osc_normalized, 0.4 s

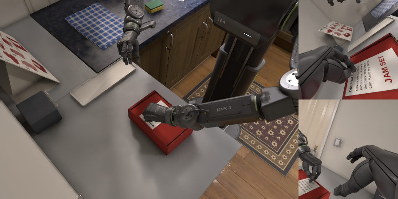R 479 -187 206, 41 63 -65, 73 20 65, 70, tips 12 -2 104, 20 81 105, 5 80 105, -9 34 55, -18 32 50. L 549 -30 83, 11 -33 -94, -28 90 -34, 0, tips 12 -44 98, 22 -40 104, 3 -39 104, -8 -36 48, -18 -35 43. Base. Camera 886 275 841, -42 -39 -82, -70 71 2

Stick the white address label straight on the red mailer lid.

[0.006, -0.080, 0.008, -0.005, 0.003, 0.029, -0.73, 0.000, 0.000, 0.000, 0.000, 0.000, 0.000, 0.000, 0.000, 0.000, 0.000, 0.000, 0.000, 0.000, 0.000, 0.000, -0.251, 0.011, -0.026, 0.000, 0.000, 0.000, 1.00, 0.000, 0.000, 0.000, 0.000, 0.000, 0.000, 0.000, 0.000, 0.000, 0.000, 0.003, 0.006, 0.002, 0.002, 0.007, 0.000, 0.000, 0.000]
